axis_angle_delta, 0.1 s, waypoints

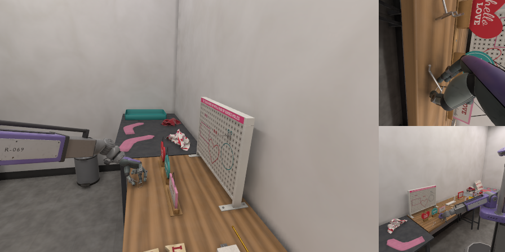R 631 173 21, 0 -71 -71, 99 10 -10, 30, tips 21 30 122, 21 68 123, 4 83 123, -8 25 75, -17 29 66. Base. Camera 344 -616 567, 57 77 -29, 81 -58 6

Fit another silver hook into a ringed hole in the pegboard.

position: 0.0 0.0 0.1; gripper: 2.5; thumb: 0.0 0.8 -0.1; index: 0.1 -0.2 0.0; middle: 0.0 0.1 0.0; ring: 0.0 0.0 0.0; little: 0.1 0.0 0.1
base: 0.0 0.0 0.1
